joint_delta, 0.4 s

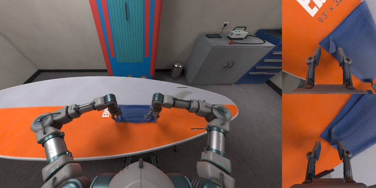R joints 97 35 -90 112 92 -90 -58, 441 -100 908, 0 0 -100, 71 71 0, 44. L joints 97 48 -90 117 91 -90 -66, 437 181 905, 0 -1 -100, 71 -71 1, 44. Torso joints 289. Base. Head 0 51. Camera 120 1 1586, 62 0 -78, 0 -100 0

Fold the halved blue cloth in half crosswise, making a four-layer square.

R513504512503519484500500 L514503511503517481500500 B500500500
